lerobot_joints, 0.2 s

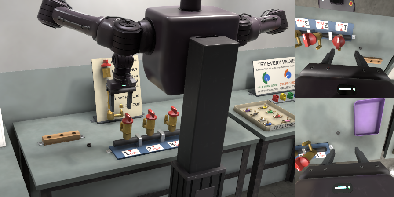R joints 96 74 -123 131 -67 -17 -36, 304 -278 155, 0 0 -100, 0 -100 0, 64. L joints 101 40 -121 138 -67 -11 3, 284 141 190, 0 0 -100, -1 100 0, 64. Torso joints 847. Base. Camera -1121 741 896, 82 -42 -40, -43 -90 6
{"right_j1.pos": 95.8, "right_j2.pos": 73.9, "right_j3.pos": -123.0, "right_j4.pos": 131.3, "right_j5.pos": -67.5, "right_j6.pos": -16.6, "right_j7.pos": -36.2, "right_grip.pos": 58, "left_j1.pos": 101.2, "left_j2.pos": 40.3, "left_j3.pos": -120.7, "left_j4.pos": 137.5, "left_j5.pos": -67.4, "left_j6.pos": -11.3, "left_j7.pos": 3.4, "left_grip.pos": 58, "t1.pos": 846.7, "forward.pos": 0.0, "left.pos": 0.0, "turn_left.pos": 0.0}

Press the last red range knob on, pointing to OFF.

{"right_j1.pos": 95.8, "right_j2.pos": 73.9, "right_j3.pos": -122.9, "right_j4.pos": 131.3, "right_j5.pos": -67.5, "right_j6.pos": -16.6, "right_j7.pos": -36.1, "right_grip.pos": 58, "left_j1.pos": 103.2, "left_j2.pos": 52.2, "left_j3.pos": -124.6, "left_j4.pos": 137.0, "left_j5.pos": -67.2, "left_j6.pos": -11.8, "left_j7.pos": -9.4, "left_grip.pos": 58, "t1.pos": 846.6, "forward.pos": -0.1, "left.pos": 0.0, "turn_left.pos": 0.0}
